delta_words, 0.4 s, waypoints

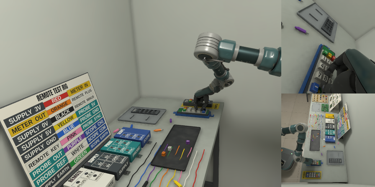R 287 519 1190, -10 99 11, -88 -14 45, 4, tips 15 34 124, 16 62 125, 6 45 62, -10 43 56, -22 42 51. Base. Camera 561, -3 32 95, 100 10 0

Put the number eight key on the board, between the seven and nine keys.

R down 1 open 5t501496500i500501499m500500500r500500500l500500500 B500500500
